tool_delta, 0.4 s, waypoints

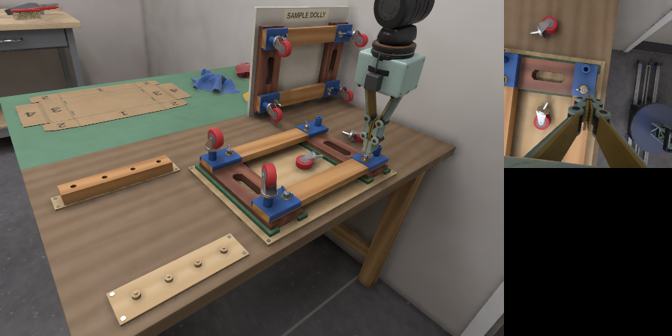R 345 378 738, 10 99 7, 61 0 -79, 0. Base. Camera 1297, 4 54 84, 100 -7 0

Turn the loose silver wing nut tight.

R492485522501486500500 B500500500
